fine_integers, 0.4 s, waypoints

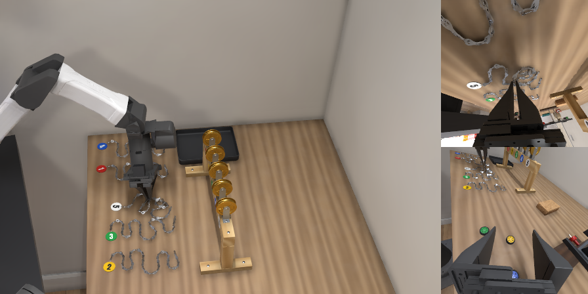R 325 -368 82, 64 64 -43, 75 -64 18, 75. L 475 104 33, -7 -49 -87, 92 -36 13, 6. Camera 232 -978 1269, 28 67 -69, 94 -34 4
32517,-36810,8194,-21389,-11336,-14698,7500,47466,10446,3282,22702,14925,-4665,579

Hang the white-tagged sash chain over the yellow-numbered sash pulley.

32513,-36813,8195,-21390,-11335,-14699,7500,48026,10116,12560,19022,19189,-2590,0
